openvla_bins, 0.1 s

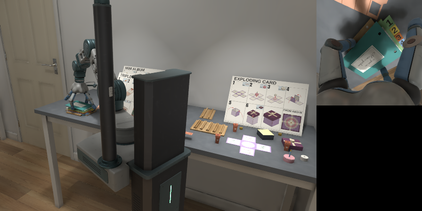R -521 -5 1502, -11 93 36, -40 29 -87, 107, tips 0 -61 158, 120 0 142, 0 64 158, -120 0 142. Base. Camera 557, 3 -94 -33

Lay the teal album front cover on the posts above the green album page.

128 127 128 128 128 128 146 128 128 128 126 128 129 128 128 128 129 128 129 128 128 128
